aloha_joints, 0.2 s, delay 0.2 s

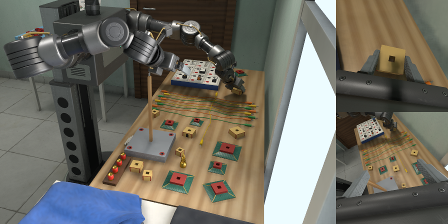R joints 138 69 -119 103 -45 49 -102, 505 -326 385, 22 79 -57, 96 -26 0, 110. L joints 87 3 -122 45 -78 -26 18, 721 310 45, 37 64 -67, 87 -50 0, 55. Torso joints 650. Base. Camera 744 -1225 762, -23 83 -51, 96 27 1
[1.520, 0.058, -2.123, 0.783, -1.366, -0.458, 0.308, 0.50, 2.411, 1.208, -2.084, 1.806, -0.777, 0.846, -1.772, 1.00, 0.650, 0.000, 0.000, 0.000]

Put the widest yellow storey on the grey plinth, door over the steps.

[1.699, 0.112, -2.159, 1.186, -1.429, -0.444, 0.463, 0.41, 2.408, 1.211, -2.085, 1.809, -0.776, 0.844, -1.775, 1.00, 0.652, 0.000, 0.000, -0.001]
